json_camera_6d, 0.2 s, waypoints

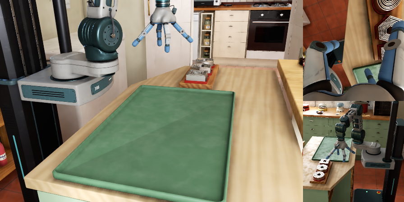R 51 -240 1202, 3 92 38, 20 37 -91, 113, tips 0 -66 158, 124 0 138, 0 66 157, -124 0 138. Base. Camera 383, -3 -93 -38
{"arm": {"position": [0.051, -0.240, 1.202], "rotation": [0.978, -0.104, 0.178, 0.204, 0.368, -0.907], "gripper": 0.113, "thumb": [0.000, -0.066, 0.158], "index": [0.124, 0.000, 0.138], "middle": [0.000, 0.066, 0.157], "ring": [-0.124, 0.000, 0.138]}, "base": [0.000, 0.000, 0.000]}

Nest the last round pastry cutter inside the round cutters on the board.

{"done": true}
